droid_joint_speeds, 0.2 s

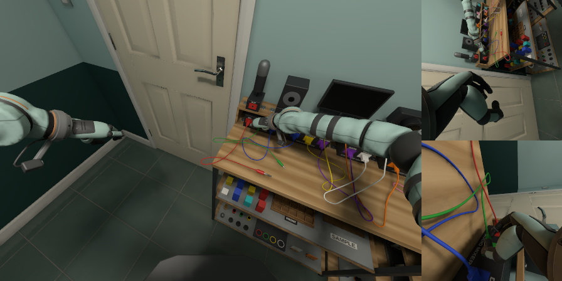R joints 77 55 -87 75 79 -21 -23, 665 -220 860, 52 -23 -82, 40 92 0, 2, tips 16 28 91, 16 47 92, 6 38 53. L joints 103 106 -101 130 104 -36 -23, 440 293 1027, 40 17 -90, -37 93 1, 10, tips 14 -23 90, 15 -56 91, 6 -37 62. Torso joints 243. Base. Head 0 41. Camera 141 1 1366, 66 0 -75, 0 -100 0

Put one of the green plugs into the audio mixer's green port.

[0.01, -0.03, -0.05, -0.13, 0.40, 0.12, -0.51, 1.00, 0.000, 0.000, 0.000, 0.000, 0.000, 0.000, 0.000, 0.000, 0.000, 0.00, -0.02, 0.00, -0.01, -0.01, 0.00, 0.01, 0.87, 0.000, 0.000, 0.000, 0.000, 0.000, 0.000, 0.000, 0.000, 0.000, 0.001, 0.000, 0.000, 0.00, 0.00, 0.00]
